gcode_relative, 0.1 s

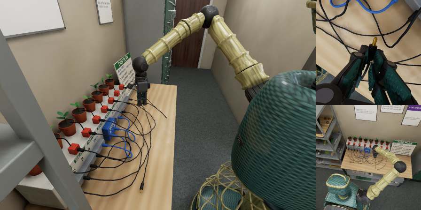R 698 -226 175, -1 1 -100, 47 -88 -1, 12. Base. Camera 488 494 652, 13 -82 -55, -98 -17 3

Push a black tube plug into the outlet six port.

G91 G1 X13.8 Y-21.4 Z6.3 A0.0 B0.0 C-5.9 S0.2
